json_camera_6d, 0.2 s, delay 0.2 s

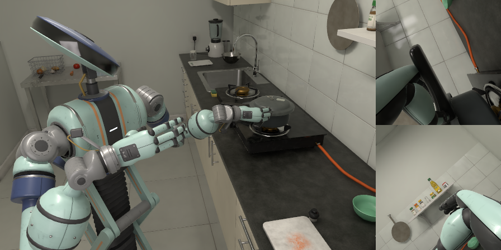R -68 3 768, 45 -38 81, 83 -14 -53, 96, tips 15 -12 123, 21 106 124, 4 106 125, -13 107 122. L 334 -50 1373, 62 -19 76, -78 -16 60, 28, tips 17 -26 124, 22 -69 125, 5 -69 125, -12 -64 122. Camera 815, -5 -89 -45
{"right": {"position": [-0.068, 0.003, 0.768], "rotation": [-0.315, -0.915, -0.253, 0.834, -0.140, -0.534], "gripper": 0.096, "thumb": [0.015, -0.012, 0.123], "index": [0.021, 0.106, 0.124], "middle": [0.004, 0.106, 0.125], "ring": [-0.013, 0.107, 0.122]}, "left": {"position": [0.334, -0.050, 1.373], "rotation": [-0.007, 0.968, 0.250, -0.781, -0.161, 0.603], "gripper": 0.028, "thumb": [0.017, -0.026, 0.124], "index": [0.022, -0.069, 0.125], "middle": [0.005, -0.069, 0.125], "ring": [-0.012, -0.064, 0.122]}}

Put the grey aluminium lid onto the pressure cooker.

{"right": {"position": [-0.069, 0.003, 0.767], "rotation": [-0.317, -0.914, -0.253, 0.833, -0.141, -0.534], "gripper": 0.096, "thumb": [0.015, -0.012, 0.123], "index": [0.021, 0.106, 0.124], "middle": [0.004, 0.106, 0.125], "ring": [-0.013, 0.107, 0.122]}, "left": {"position": [0.324, -0.048, 1.365], "rotation": [0.002, 0.966, 0.259, -0.769, -0.164, 0.618], "gripper": 0.013, "thumb": [0.021, -0.066, 0.106], "index": [0.020, -0.041, 0.114], "middle": [0.005, -0.055, 0.120], "ring": [-0.012, -0.064, 0.122]}}
